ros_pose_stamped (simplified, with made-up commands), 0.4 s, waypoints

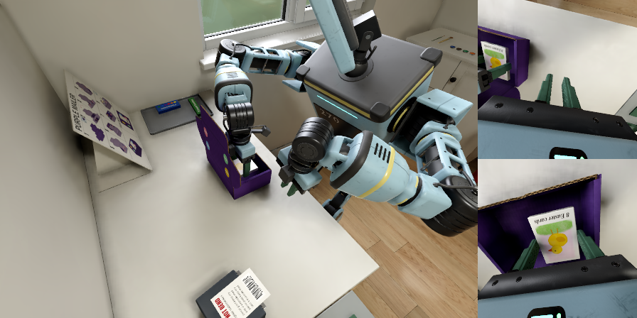R 544 -72 890, 0 -1 -100, 12 99 -1, 74. L 527 131 967, -1 -17 -99, 11 98 -17, 20. Base. Camera 872 386 1512, -40 -56 -72, -81 59 -1
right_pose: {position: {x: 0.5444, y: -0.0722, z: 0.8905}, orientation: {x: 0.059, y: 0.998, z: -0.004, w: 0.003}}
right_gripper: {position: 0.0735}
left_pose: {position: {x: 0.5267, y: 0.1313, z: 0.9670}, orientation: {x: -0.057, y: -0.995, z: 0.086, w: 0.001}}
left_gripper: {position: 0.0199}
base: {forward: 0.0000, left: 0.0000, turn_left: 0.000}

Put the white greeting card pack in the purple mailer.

right_pose: {position: {x: 0.5445, y: -0.0715, z: 0.8457}, orientation: {x: 0.058, y: 0.998, z: -0.003, w: 0.004}}
right_gripper: {position: 0.0680}
left_pose: {position: {x: 0.5266, y: 0.1314, z: 0.9670}, orientation: {x: -0.057, y: -0.995, z: 0.086, w: 0.002}}
